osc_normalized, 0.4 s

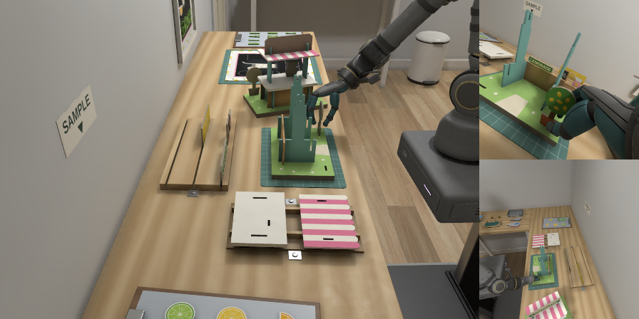R 397 -85 868, 18 38 -91, 98 -8 16, 17, tips 12 24 104, 18 54 105, 4 54 105. Base. Camera 609 879 1385, 0 -84 -55, -100 1 -1

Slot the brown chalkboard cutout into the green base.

[-0.032, -0.127, 0.340, -0.017, -0.002, 0.000, 0.50, 0.000, 0.000, 0.000, 0.000, 0.000, 0.000, 0.000, 0.000, 0.000, 0.000, 0.000, 0.000]
